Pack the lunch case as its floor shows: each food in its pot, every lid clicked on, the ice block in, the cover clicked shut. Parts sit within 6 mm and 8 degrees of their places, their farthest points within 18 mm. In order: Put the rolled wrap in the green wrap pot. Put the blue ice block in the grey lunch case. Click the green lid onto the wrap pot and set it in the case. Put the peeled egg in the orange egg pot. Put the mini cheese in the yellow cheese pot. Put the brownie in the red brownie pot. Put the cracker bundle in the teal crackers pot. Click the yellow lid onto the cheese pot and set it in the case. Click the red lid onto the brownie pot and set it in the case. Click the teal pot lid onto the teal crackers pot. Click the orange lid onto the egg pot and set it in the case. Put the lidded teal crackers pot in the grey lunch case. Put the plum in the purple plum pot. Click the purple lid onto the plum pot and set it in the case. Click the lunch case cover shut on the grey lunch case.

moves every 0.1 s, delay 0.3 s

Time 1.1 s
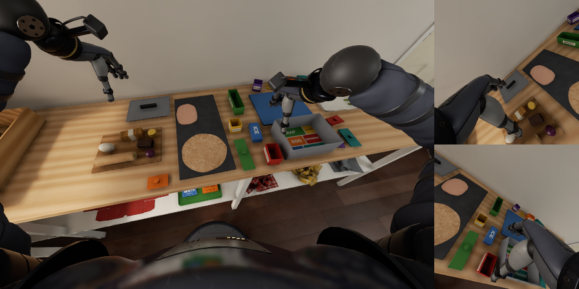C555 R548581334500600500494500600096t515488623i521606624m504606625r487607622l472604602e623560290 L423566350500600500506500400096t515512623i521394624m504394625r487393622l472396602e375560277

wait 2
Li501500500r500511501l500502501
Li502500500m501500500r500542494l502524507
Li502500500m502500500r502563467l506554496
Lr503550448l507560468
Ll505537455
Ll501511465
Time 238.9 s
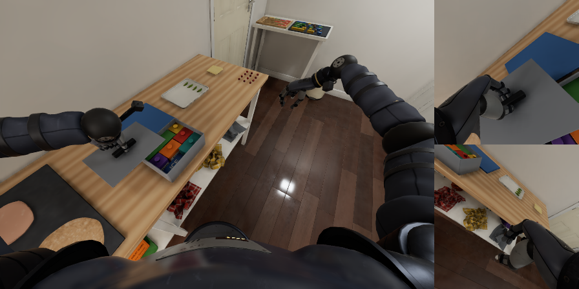C555 R582613387499600499414500551026t515526624i523567626m507568625r490541566l478539559e613568300 L418610323500600499585500448011t514465625i524439626m507438625r490458556l478459551e372545271

L538504516
L525509510
L513508505
L504504501
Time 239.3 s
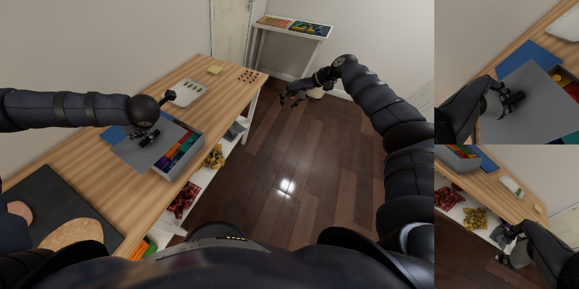C555 R582612387499600499414500551026t515526624i523567626m507568625r490541566l478539559e613568300 L439609333500600499585500447011t514465625i524439626m507438625r490457556l478459551e388542293

L500502499
hold
hold
L511503501499499499500
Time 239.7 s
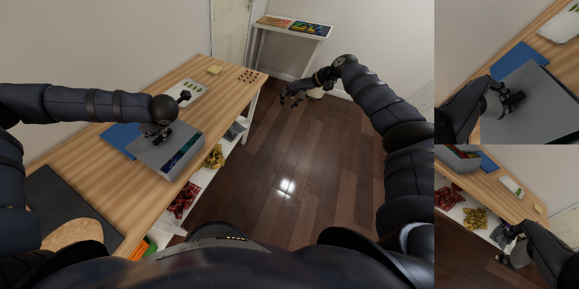C555 R582612387499600499414500551026t515526624i523567626m507568625r490541566l478539559e613568300 L447612336500600499585500447011t514465625i524439626m507438625r490457556l478459551e395544299

L520508501498498498500
L515510501498499498500
L505510501498500499500
L499506502
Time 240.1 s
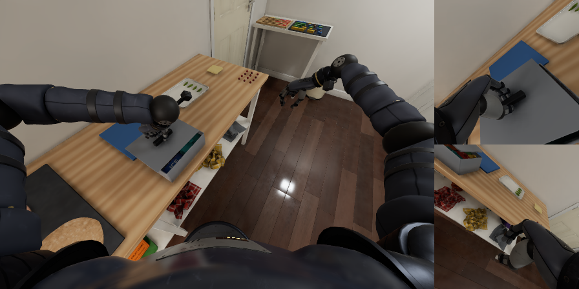C555 R582612387499600499414500551026t515526624i523567626m507568625r490541566l478539559e613568300 L449613336500600499585499448011t514465625i524439626m507438625r490457556l478459551e396545300

L497503504500500500500
L498502503502500501500
L500503500503500501500
L501503498503500500500
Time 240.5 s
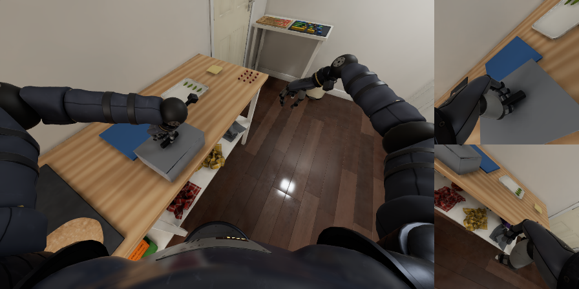C555 R582612387499600499414500551026t515526624i523567626m507568625r490541566l478539559e612568300 L452617337502600496586496448011t514465625i524439626m507438625r490457556l478459551e399548302

L500503497502500500500
hold
hold
hold
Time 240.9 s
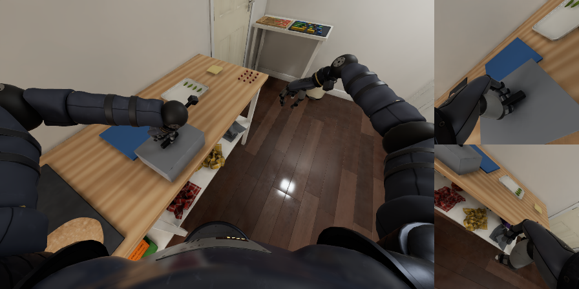C555 R582612387499600499414499551026t515526624i523567626m507568625r490541566l478539559e612568300 L452618337501600499586498448011t514465625i524439626m507438625r490457556l478459551e399549302

hold
L500504499
L500506499
L500508499e504501502
L500511500
L500513500
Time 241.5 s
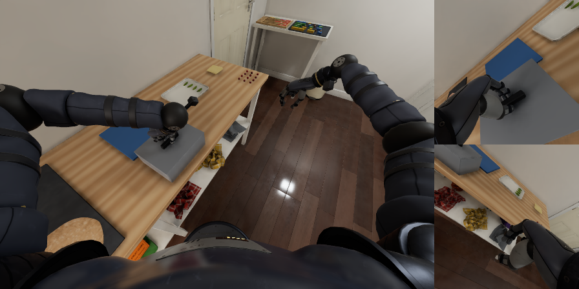C555 R582612387499600499414499551026t515526624i523567626m507568625r490541566l478539559e613568300 L452618337501600500586499448011t514465625i524438626m507438625r490457556l478459551e399549302

L499514499t502486495
L499515499
L499515499499500501500
hold
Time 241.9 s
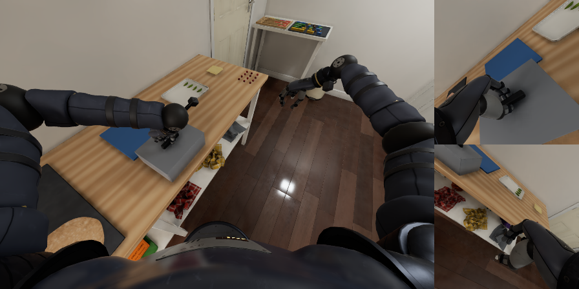C555 R582613387499600499414499551026t515526624i523567626m507568625r490541566l478539559e612568301 L452619338502600501586499448011t514464625i524438626m507437625r490457556l478459551e399549303

hold
L500509500t501493498i499504499m500504499
L500504500t500500501i500501500m500501500
L500502500t500502500i500498500m500499500
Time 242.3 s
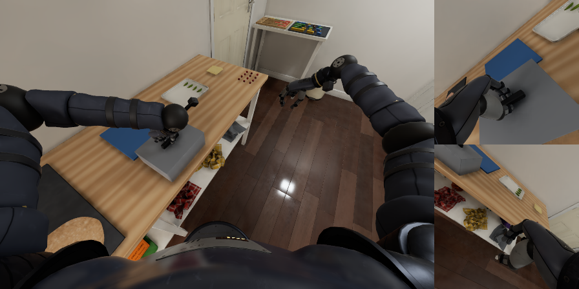C555 R582613387499600499414499551026t515526624i523567626m507568625r490541566l478539559e612568301 L452619338502600502586500449011t514464625i524438626m507437625r490457556l478459551e399549303

L501500500t500503500i500497500m500497500
L501499499t500504500i500496500m500496500
L500497500t500511500i500493500m500492500r500501502l500501501
L500490500t501517500i500486500m500485500r500500504l501503503
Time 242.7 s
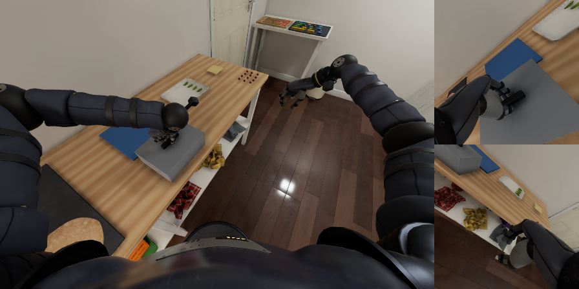C555 R582613387499600499414500551026t515526624i523567626m507568625r490541566l478539559e613568300 L453619337501600500586499448014t514465625i524436626m507436626r490457556l478459551e400549303

L500481500i500490500m499490500r500501503l501502505e500486499
L500469500t501508499m499496499r500502506e500470497
L500460499r500502505e500459494
L500458499m500501500r500501505l500500502e501460492
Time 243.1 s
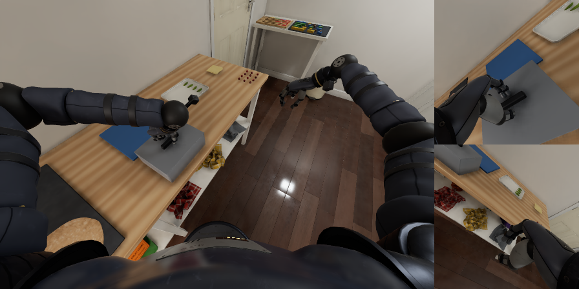C555 R582613387499600499414500551026t515526624i523567626m507568625r490541566l478539559e613568300 L453616337501600500586499448039t514479625i524425626m507424626r490458559l478461553e400548302

L500461500r500500502e502464491
L500471500r500500502l500500502e503470492
L499481500e502481494
L500490500l501500502
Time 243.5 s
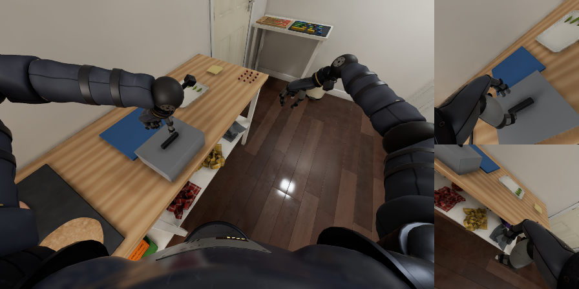C555 R582612387499600499414500551026t515526624i523567626m507568625r490541566l478539559e612568300 L452598337501600501586499448046t515483624i524423626m506423625r490460565l478461557e400532300

hold
hold
hold
hold
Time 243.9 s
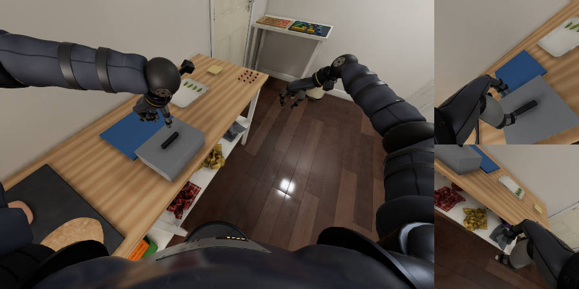C555 R582612387499600499414500551026t515526624i523567626m507568625r490541566l478539559e613568300 L453591337501600500586499448045t515483624i524423626m506423625r490460566l479461559e401523298

hold
hold
hold
hold
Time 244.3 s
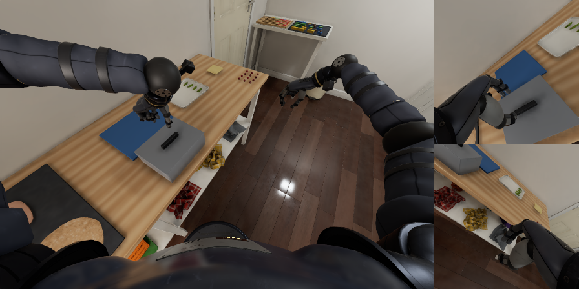C555 R582612387499600499414500551026t515526624i523567626m507568625r490541566l478539559e613568300 L453591337501600500586499448045t515483624i524423626m506423625r490460566l479461559e401523298

hold
hold
hold
hold
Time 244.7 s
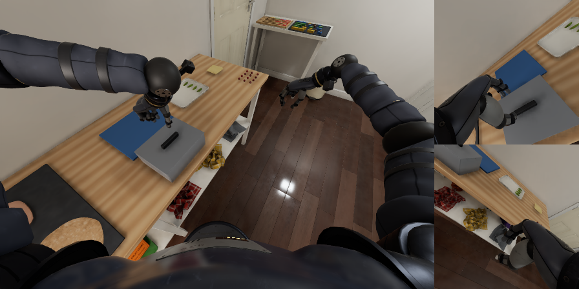C555 R582612387499600499414500551026t515526624i523567626m507568625r490541566l478539559e613568300 L453591337501600500586499448045t515483624i524423626m506423625r490460566l479461559e401523298

done
